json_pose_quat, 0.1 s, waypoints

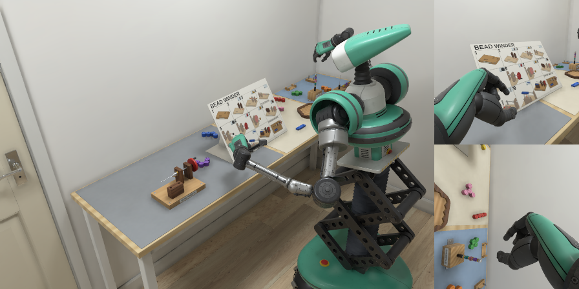R 537 -424 1077, 45 -39 -80, 66 75 1, 13, tips 15 27 125, 15 66 125, 6 43 75, -10 41 66, -21 39 60. L 378 352 932, 24 -73 -64, -82 21 -54, 16, tips 15 -25 124, 15 -69 126, 6 -43 74, -10 -40 66, -21 -39 59. Base. Camera -606 1420 1773, 65 -58 -50, -69 -72 -6
{"right": {"position": [0.537, -0.424, 1.077], "rotation": [0.294, 0.338, 0.888, -0.107], "gripper": 0.013, "thumb": [0.015, 0.027, 0.125], "index": [0.015, 0.066, 0.125], "middle": [0.006, 0.043, 0.075], "ring": [-0.010, 0.041, 0.066], "little": [-0.021, 0.039, 0.060]}, "left": {"position": [0.378, 0.352, 0.932], "rotation": [0.101, 0.477, -0.771, 0.411], "gripper": 0.016, "thumb": [0.015, -0.025, 0.124], "index": [0.015, -0.069, 0.126], "middle": [0.006, -0.043, 0.074], "ring": [-0.010, -0.040, 0.066], "little": [-0.021, -0.039, 0.059]}, "base": [0.000, 0.000, 0.000]}

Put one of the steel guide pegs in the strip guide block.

{"right": {"position": [0.537, -0.423, 1.078], "rotation": [0.292, 0.334, 0.890, -0.104], "gripper": 0.012, "thumb": [0.015, 0.027, 0.124], "ring": [-0.010, 0.040, 0.066], "little": [-0.021, 0.039, 0.059]}, "left": {"thumb": [0.016, -0.025, 0.124], "index": [0.016, -0.068, 0.126], "middle": [0.006, -0.044, 0.075], "ring": [-0.010, -0.041, 0.065]}, "base": [0.012, -0.086, 0.000]}
